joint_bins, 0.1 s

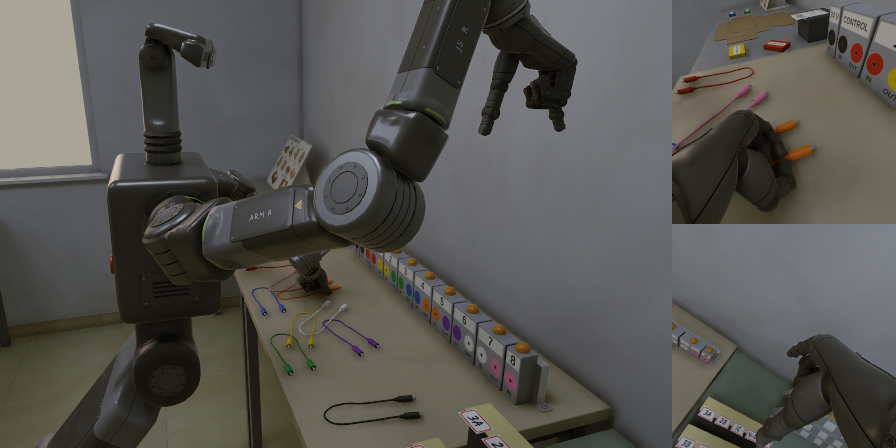R joints 119 52 -54 72 75 -115 15, 450 -404 571, 0 0 -100, 100 0 0, 72, tips 15 -12 123, 15 106 124, 6 44 74, -10 40 66, -21 39 60. L joints 63 56 -100 111 24 -95 173, 429 357 -4, 48 3 -88, 5 -100 0, 0, tips 18 -37 105, 19 -53 107, 7 -44 65, -10 -41 57, -22 -41 52. Torso joints 313. Base. Camera -16 -982 652, 32 90 -30, 94 -33 1

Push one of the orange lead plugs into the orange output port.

128 128 128 128 128 128 128 191 128 128 128 128 128 128 128 128 128 128 128 128 128 128 128 126 130 136 133 129 123 124 0 128 128 128 128 128 128 128 127 127 128 128 128 128 127 127 128 128 128 128
